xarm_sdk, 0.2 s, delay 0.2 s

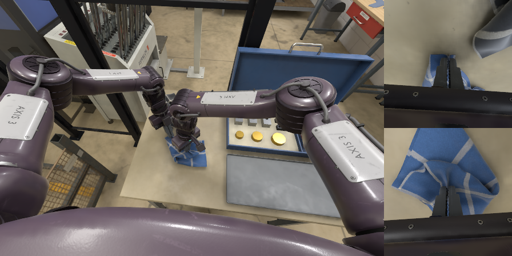R 443 71 16, 0 0 -100, -76 64 0, 2. L 505 157 19, -27 -27 -92, 70 -71 0, 3. Base. Head 7 56. Camera 128 10 648, 56 7 -83, 12 -99 0
right.set_servo_cartesian([443.0, 70.8, 15.9, -179.8, 0.1, -130.2])
right.set_gripper_position(18)
left.set_servo_cartesian([505.4, 157.1, 19.3, 179.9, 22.7, 44.3])
left.set_gripper_position(20)
base.move(0.0, 0.0, 0.0)
head.move(6.9, 55.5)

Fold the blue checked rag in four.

right.set_servo_cartesian([437.5, 63.3, 24.9, -180.1, 1.3, -132.7])
right.set_gripper_position(31)
left.set_servo_cartesian([506.9, 144.4, 29.6, 180.1, 22.4, 41.6])
left.set_gripper_position(32)
base.move(0.0, 0.1, 0.0)
